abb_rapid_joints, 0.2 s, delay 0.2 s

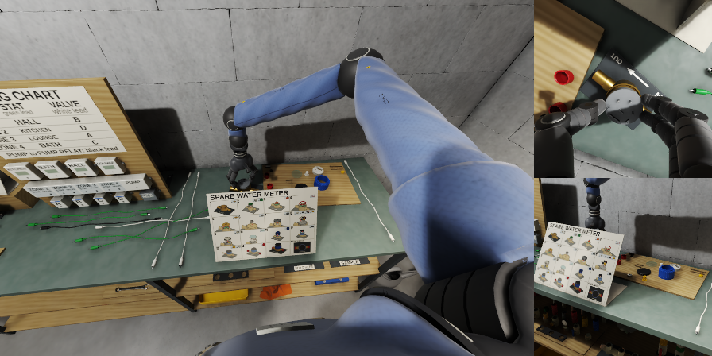R joints 95 23 -118 91 -64 4 56, 808 -95 94, 0 0 -100, -20 98 0, 55, tips 0 -39 176, 15 38 178, -15 39 178. Torso joints 821. Base. Head -16 46. Camera 136 -27 817, 66 -19 -72, -28 -96 0
MoveAbsJ [95.5,22.8,-118.2,90.5,-63.8,4.4,55.8], vmax, fine, tool0;
g_MoveTo 55.1;
Set_thumb [0.0,-39.2,176.4];
Set_index [15.2,38.2,177.9];
Set_middle [-15.2,38.6,177.8];
Set_torso [821.0];
Set_base [0.0,0.0,0.0];
Set_head [-16.0,46.0];

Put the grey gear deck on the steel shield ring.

MoveAbsJ [94.5,22.6,-118.4,89.9,-63.3,3.8,55.5], vmax, fine, tool0;
g_MoveTo 40.6;
Set_thumb [0.0,-29.4,174.3];
Set_index [15.2,31.1,176.8];
Set_middle [-15.2,30.4,176.2];
Set_base [0.0,0.1,0.0];
Set_head [-15.9,46.0];
